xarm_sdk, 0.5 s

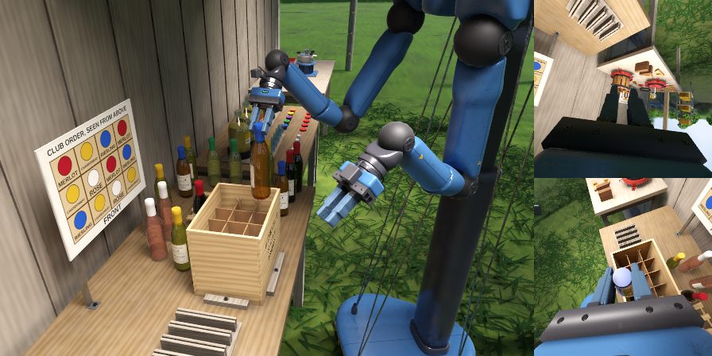R 566 -1 508, 31 63 -71, 89 -45 -1, 30. L 444 391 453, 71 34 -62, -43 90 0, 20. Base. Camera 623 1078 922, -6 -88 -47, -100 8 -2
right.set_servo_cartesian([566.1, -0.5, 507.8, -179.6, -44.5, 63.1])
right.set_gripper_position(271)
left.set_servo_cartesian([444.2, 390.9, 453.2, -179.6, 51.4, -153.9])
left.set_gripper_position(181)
base.move(0.0, 0.0, 0.0)

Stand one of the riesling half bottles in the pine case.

right.set_servo_cartesian([599.8, 111.3, 502.5, -179.6, -44.8, 70.0])
right.set_gripper_position(158)
left.set_servo_cartesian([443.4, 391.0, 453.4, -179.5, 51.5, -153.9])
base.move(-0.1, -0.2, 0.0)
